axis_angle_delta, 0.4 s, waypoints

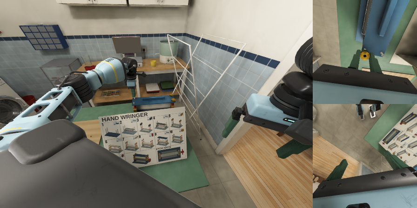R 347 -116 1193, 0 0 -100, 0 100 0, 110. L 579 458 1020, -1 1 -100, -84 -55 0, 26. Base. Head 27 40. Camera 108 38 1439, 68 35 -64, 45 -89 0

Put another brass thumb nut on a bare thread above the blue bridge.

right position: -0.1 0.0 0.0
left position: 0.1 -0.1 -0.3; rotation: 0.78 0.62 0.01 0.2; gripper: 1.6
base: 0.0 0.0 0.0
